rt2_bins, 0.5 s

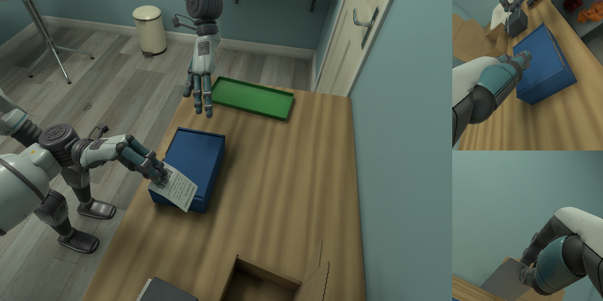R 679 -156 987, 85 -15 -50, 50 -7 86, 0, tips 22 51 152, 30 67 154, 5 67 154. L 708 210 945, 17 3 -98, -17 99 0, 35, tips 72 -128 92, 37 -177 120, 6 -190 126. Base. Camera 915 -473 1529, -14 61 -78, 97 22 0

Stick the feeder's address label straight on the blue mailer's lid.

0 126 215 123 129 127 136 255 128 128 128 128 128 128 128 128 128 128 128 128 128 128 128 179 128 128 128 128 128 128 128 128 128 128 128 128
